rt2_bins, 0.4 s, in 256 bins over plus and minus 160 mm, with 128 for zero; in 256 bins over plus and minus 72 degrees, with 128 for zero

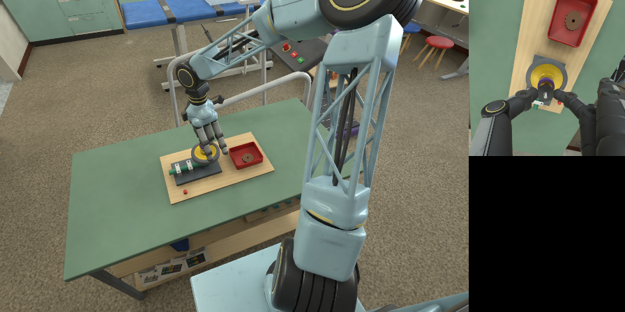R 641 75 990, 0 1 -100, -96 -27 0, 27, tips 0 -28 176, 30 105 172, 0 21 177, -30 95 176. Base. Head -20 50. Camera 12 176 1629, 60 -22 -77, -34 -94 0

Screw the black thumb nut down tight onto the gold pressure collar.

0 128 129 128 128 128 58 236 128 128 128 128 128 128 128 127 128 128 127 128 128 128 128 128 128
